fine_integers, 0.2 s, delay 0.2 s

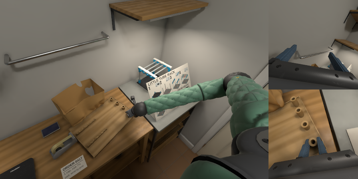R 651 -202 31, 57 15 -81, 25 -97 0, 25. L 620 333 679, 91 -40 -7, -39 -92 6, 110. Base. Head -22 45. Camera 136 -28 811, 66 -26 -71, -37 -93 0
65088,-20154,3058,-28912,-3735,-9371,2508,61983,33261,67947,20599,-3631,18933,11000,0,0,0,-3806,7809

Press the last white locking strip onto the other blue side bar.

64039,-20660,3037,-29045,-3418,-9501,61,61993,33259,67945,20623,-3635,18913,11000,9,-17,2,-3788,7801
